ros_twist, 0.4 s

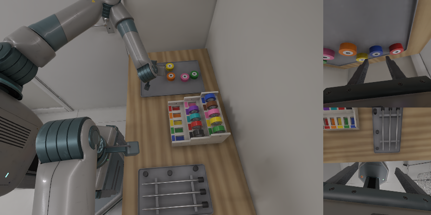R 442 -5 1061, 0 0 -100, 0 -100 0, 128. L 483 593 856, 6 76 -64, -100 8 0, 60. Base. Camera 600 -58 1556, -8 47 -88, 99 11 -3

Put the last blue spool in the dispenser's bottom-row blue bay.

right_twist: {linear: {x: 0.000, y: 0.000, z: 0.000}, angular: {x: 0.00, y: 0.00, z: 0.00}}
right_gripper: {position: 0.128}
left_twist: {linear: {x: -0.003, y: 0.000, z: -0.063}, angular: {x: 0.00, y: 0.01, z: 0.00}}
left_gripper: {position: 0.060}
cmd_vel: {linear: {x: 0.000, y: 0.000}, angular: {z: 0.000}}
